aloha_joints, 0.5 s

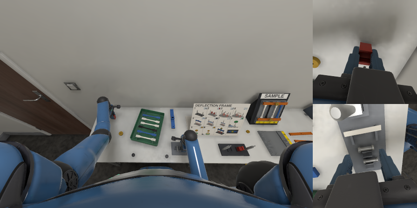R joints -4 -19 114 0 -95 94, 315 -201 58, 0 0 -100, -100 1 0, 60. L joints 20 30 54 0 -84 70, 576 393 56, 0 0 -100, 100 -1 0, 26. Torso joints 830. Base. Head 0 54. Camera 104 0 897, 59 0 -81, 0 -100 0
[0.346, 0.527, 0.942, 0.004, -1.468, 1.218, 0.27, -0.067, -0.334, 1.995, -0.004, -1.661, 1.645, 0.63, 0.830, 0.000, 0.000, 0.000, 0.001, 0.942]

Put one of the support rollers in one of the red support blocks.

[0.346, 0.526, 0.944, 0.004, -1.469, 1.218, 0.00, -0.054, -0.342, 1.947, -0.001, -1.604, 1.631, 0.63, 0.830, 0.000, 0.000, 0.000, 0.001, 0.942]
